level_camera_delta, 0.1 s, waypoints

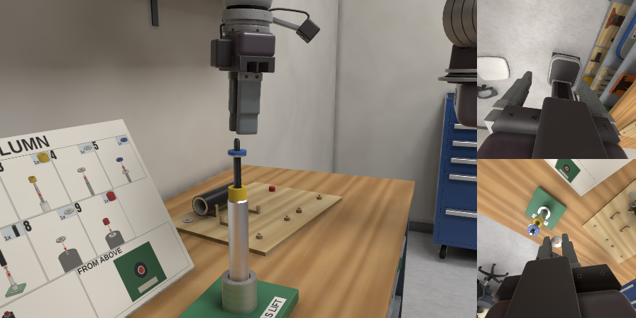R 5 80 576, -5 100 -1, -32 -1 95, 23. L 583 125 268, 0 100 0, -90 0 44, 94. Base. Camera 356, 0 22 98, 100 2 0

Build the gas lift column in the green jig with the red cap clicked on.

R483471446499486501477 L500500500500500500500 B500500500
